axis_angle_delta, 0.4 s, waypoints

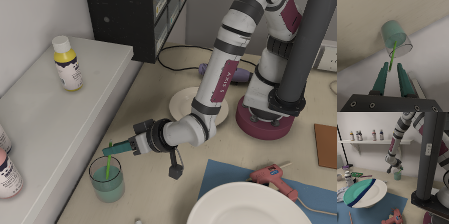R 302 368 131, 80 8 -60, 22 88 41, 25. Camera -3 730 721, 28 -64 -72, -91 -40 0

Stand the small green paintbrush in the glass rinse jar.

position: -0.5 -0.1 0.4; rotation: 0.36 0.93 0.00 0.7; gripper: 2.6
